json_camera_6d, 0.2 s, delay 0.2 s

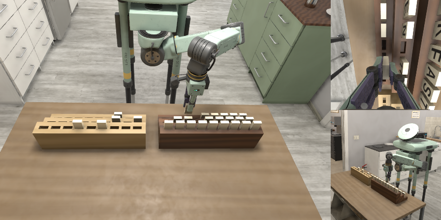R 94 -17 864, -7 67 74, 5 74 -67, 11. Base. Camera 742, 7 -67 -74
{"arm": {"position": [0.094, -0.017, 0.864], "rotation": [0.996, 0.016, 0.085, 0.046, 0.742, -0.668], "gripper": 0.011}, "base": [0.000, 0.000, 0.000]}

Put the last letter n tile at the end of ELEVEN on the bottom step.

{"arm": {"position": [0.124, 0.004, 0.899], "rotation": [0.997, 0.012, 0.082, 0.046, 0.742, -0.669], "gripper": 0.000}, "base": [0.000, 0.000, 0.000]}
